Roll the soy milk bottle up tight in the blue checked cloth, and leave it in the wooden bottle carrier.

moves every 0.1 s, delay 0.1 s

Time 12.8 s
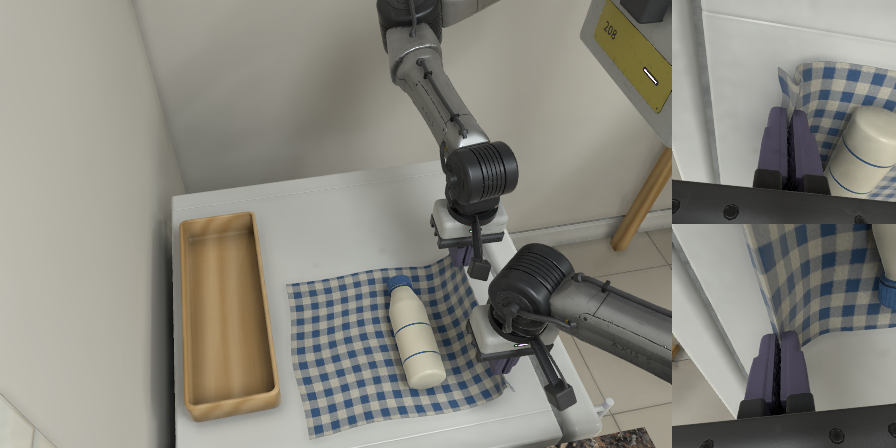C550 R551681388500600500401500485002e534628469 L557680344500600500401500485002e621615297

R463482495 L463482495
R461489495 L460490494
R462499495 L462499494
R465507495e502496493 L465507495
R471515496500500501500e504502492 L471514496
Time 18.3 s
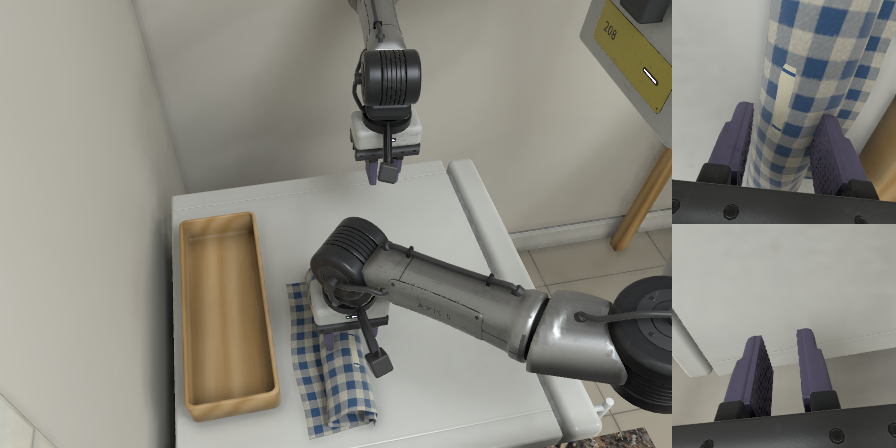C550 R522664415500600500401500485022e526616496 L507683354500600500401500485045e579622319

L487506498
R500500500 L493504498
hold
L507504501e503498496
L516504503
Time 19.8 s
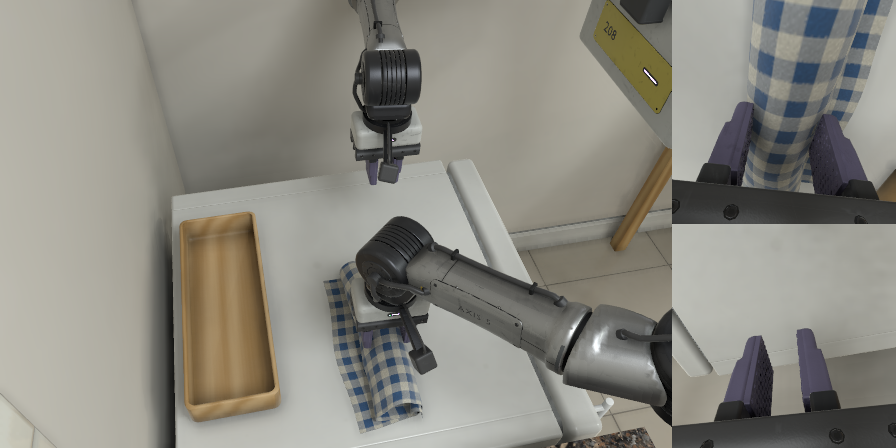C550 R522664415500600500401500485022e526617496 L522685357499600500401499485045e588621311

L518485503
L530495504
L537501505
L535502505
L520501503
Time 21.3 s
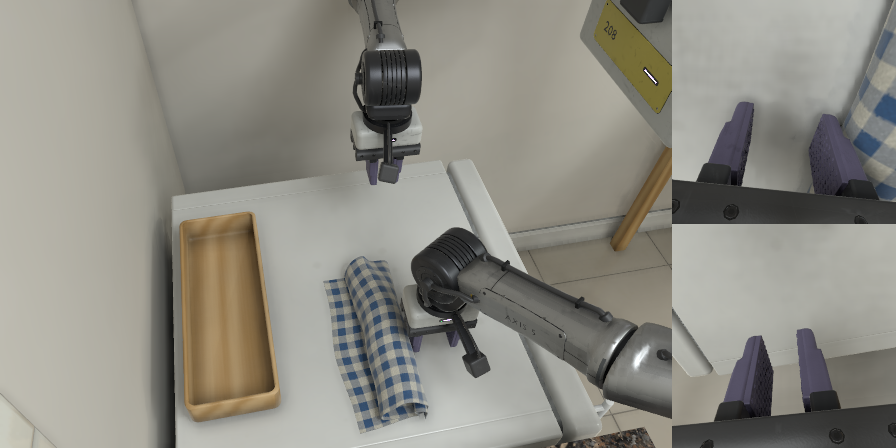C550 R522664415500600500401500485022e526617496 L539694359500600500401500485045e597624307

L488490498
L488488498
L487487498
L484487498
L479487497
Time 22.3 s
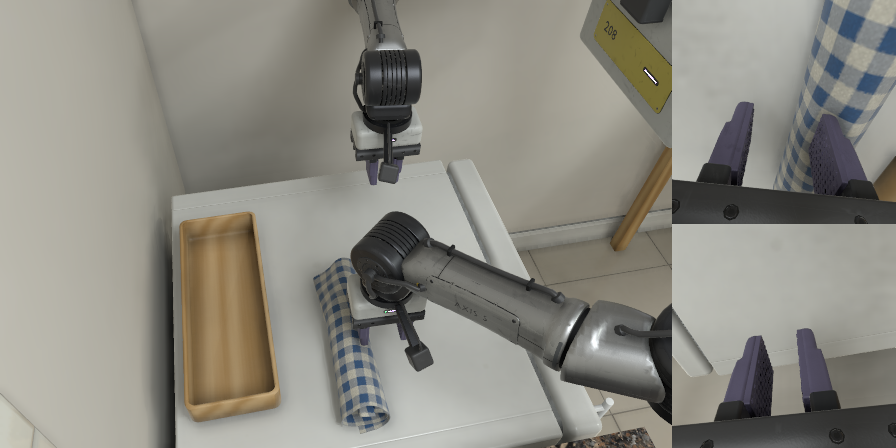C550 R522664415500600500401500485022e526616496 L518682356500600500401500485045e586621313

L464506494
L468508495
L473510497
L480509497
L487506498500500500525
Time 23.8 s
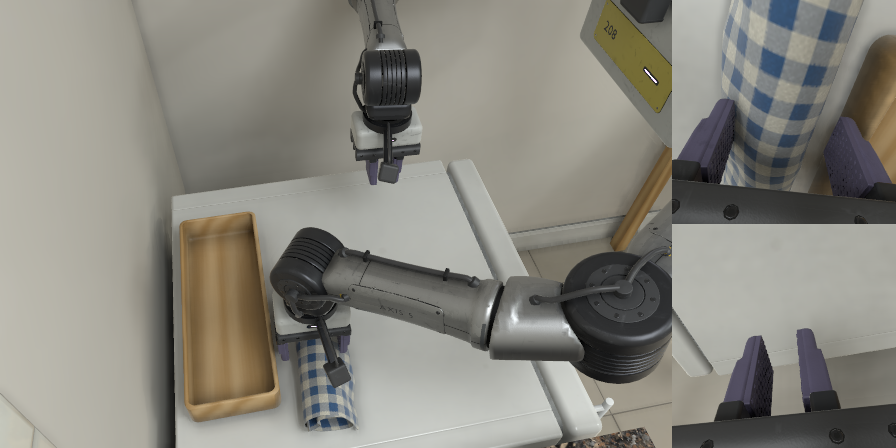C550 R522664415500600500401500485022e526616496 L496686353499600500401499485070e572623326

L499515499498500516500
L498514500498500515500e511504490
L497508501499500509500
L498502500
hold
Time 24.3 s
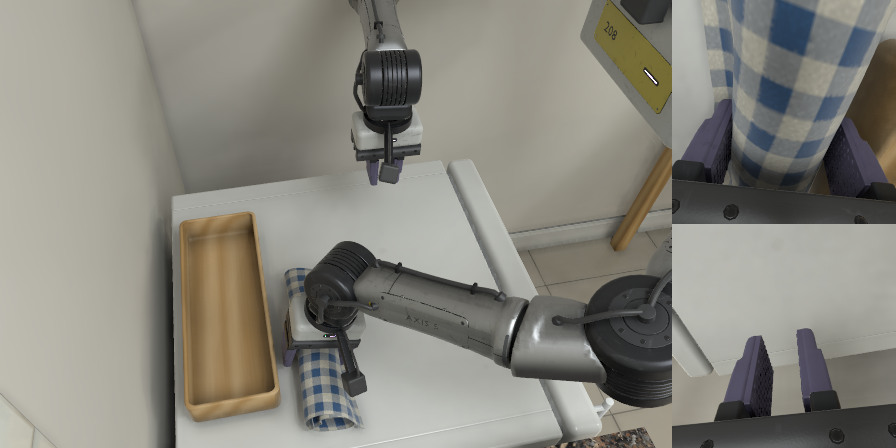C550 R523664415500600500401500485022e526617496 L495693353476597496404476485063e577626321

L500500500500500500488
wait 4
L500500500500500500490
hold
hold
L500484500
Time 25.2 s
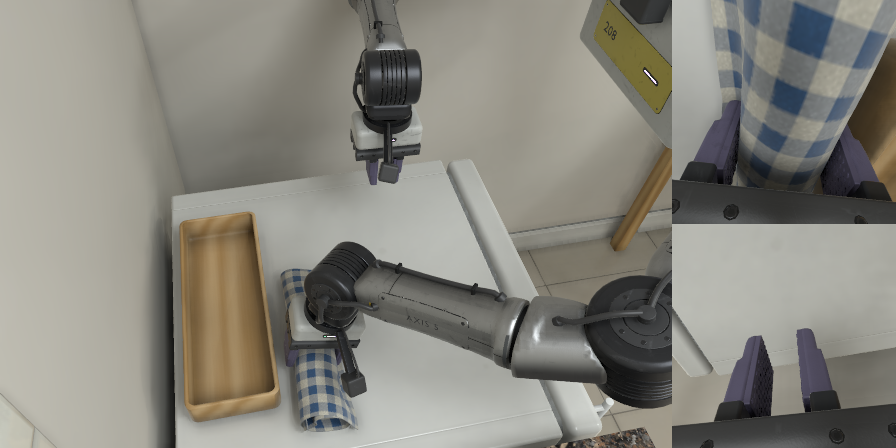C550 R522664415500600500401500485022e526617496 L495693353476597496404476485057e577626321

L500467500
L498458500
L496460500
L485469506
L473480513500499500500e478489519
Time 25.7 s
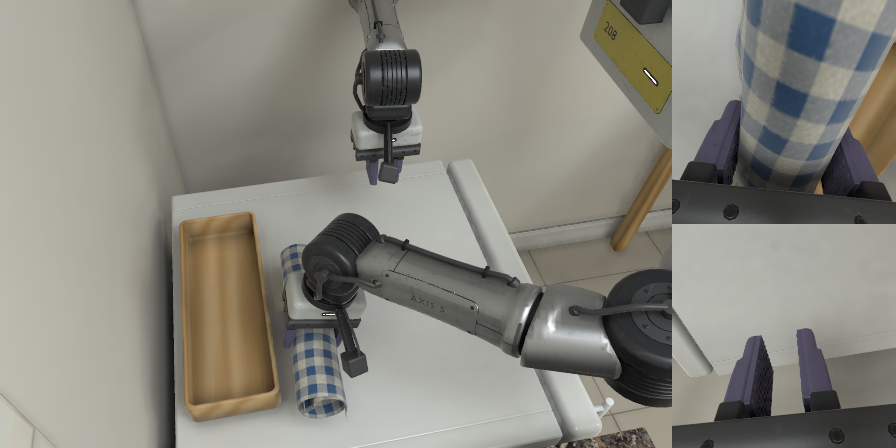C550 R522664415500600500401500485022e526617496 L495677353476597496404476485057e578619319

L465492517
L461499517
L461502517500499501500
L461502518500498501500
L460502518
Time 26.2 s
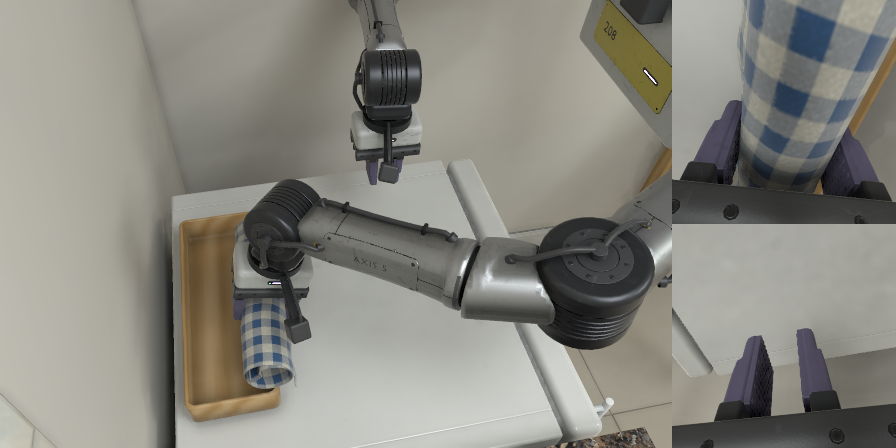C550 R522664415500600500401500485022e526617496 L476673361476597496404476484057e563618334

L463502517499499500500
L478501510
L493501503
hold
hold
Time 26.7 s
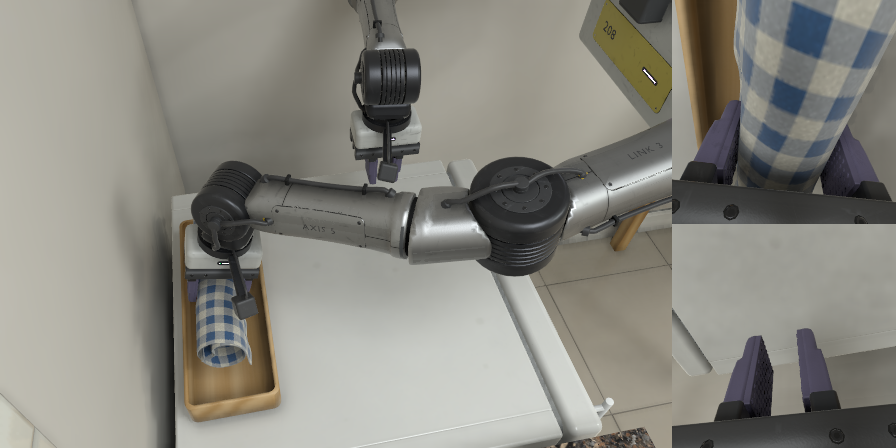C550 R522664415500600500401500485022e526617496 L462674368476597495405476482057e552620355

hold
hold
hold
hold
hold
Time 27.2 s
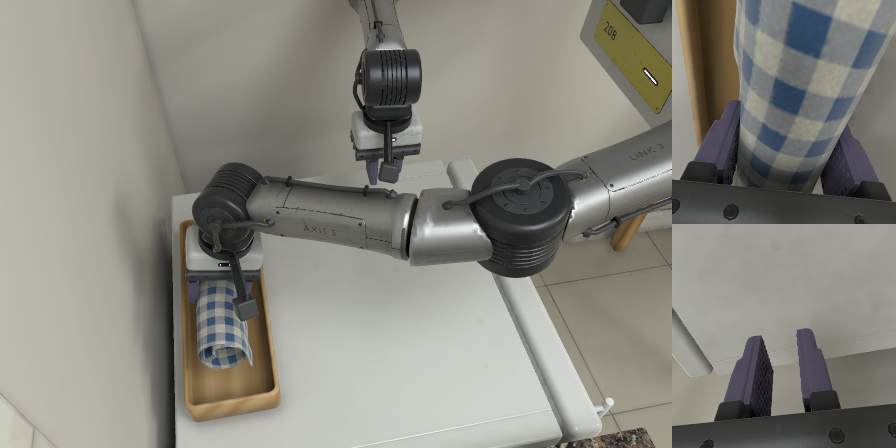C550 R523664415500600500401500485022e526617496 L462674368476597495405476482057e553620355

L499508500
L500518500
L500523500
L500522500
L500522500
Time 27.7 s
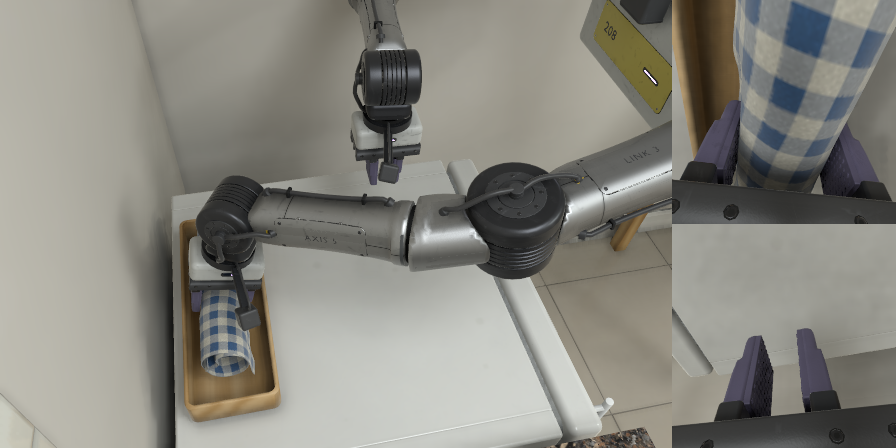C550 R523664415500600500401500485022e526617496 L462681368477597495405476482057e552623357

L499520500
L499515500
L499509500
hold
L500500499
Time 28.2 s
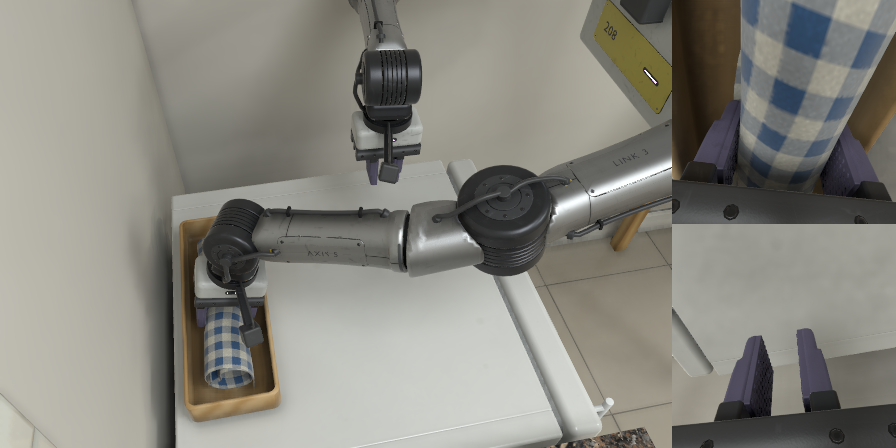C550 R523664415500600500401500485022e526617496 L462691368476597495405476482057e552629361

hold
hold
hold
L500500500500500500514
L500500500500500500511
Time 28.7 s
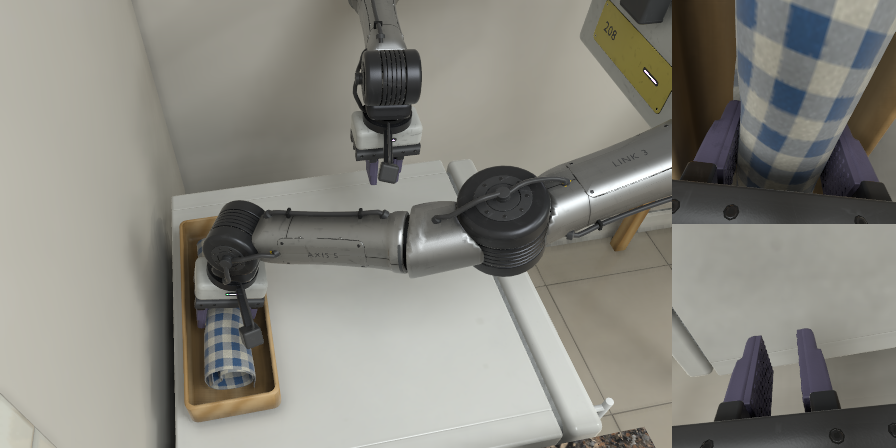C550 R522664415500600500401500485022e526617496 L462691368476597495405476482057e552629361

hold
hold
hold
hold
L501498500
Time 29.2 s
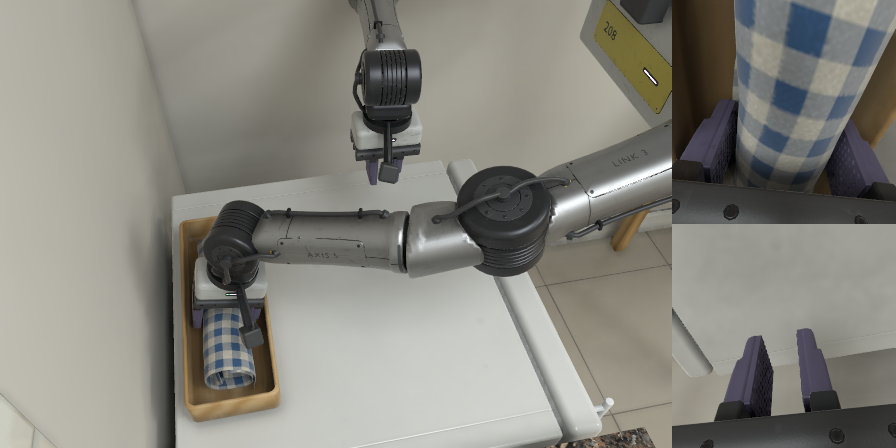C550 R522664415500600500401500485022e526617496 L462691368476597495405476482068e552629361

L504483501e504487483
L508466501
L511459501
L514459502
L519458503
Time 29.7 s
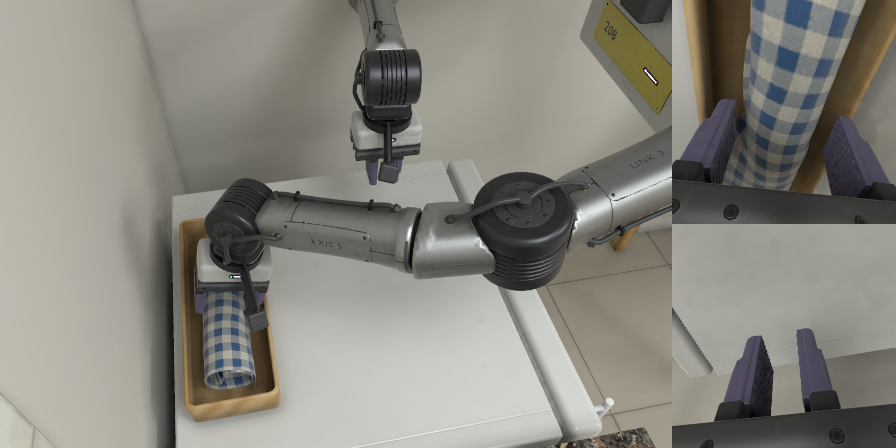C550 R522664415500600500401500485022e526616496 L465679368476597495405476482068e554622351

L524456504e514474469
L527455504
L527459503
L517475502
L506492501
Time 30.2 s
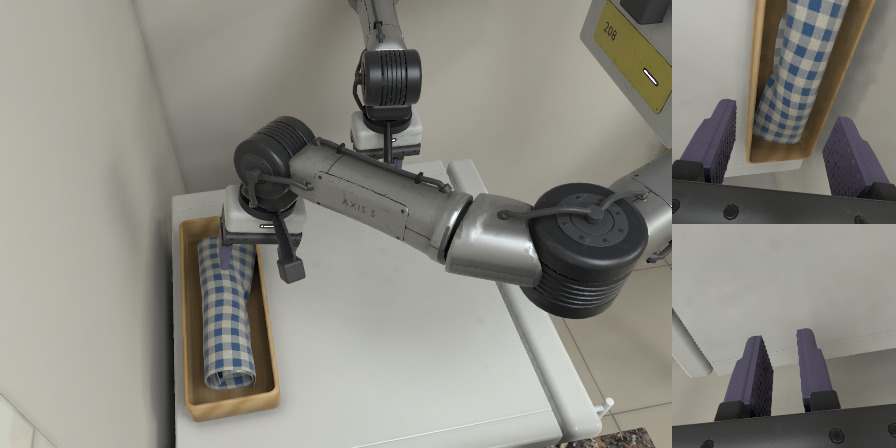C550 R522664415500600500401500485022e526617496 L478656370476597495405475482068e562609335

hold
hold
hold
hold
hold
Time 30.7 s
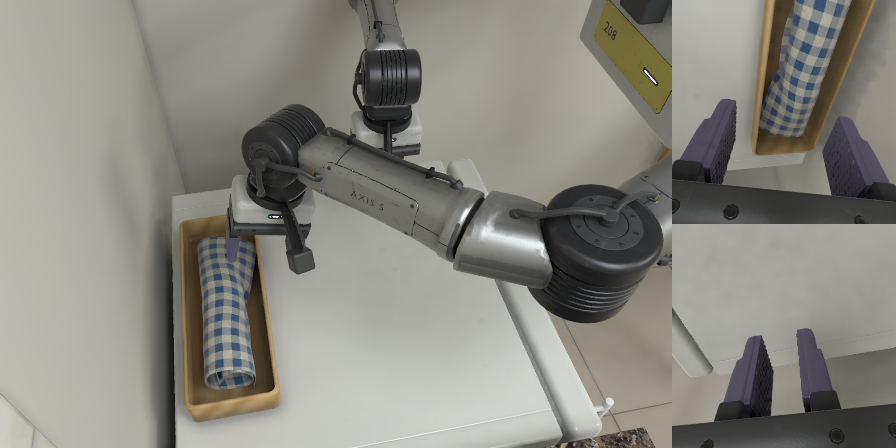C550 R522664415500600500401500485022e526617496 L479654370476597495405476482068e563609334

hold
hold
hold
hold
hold
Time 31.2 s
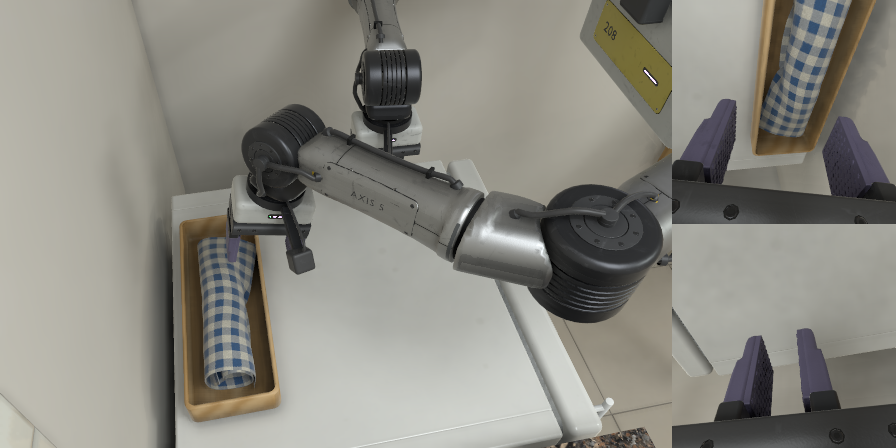C550 R522664415500600500401500485022e526617496 L479654370476597495405476482068e563609334

done
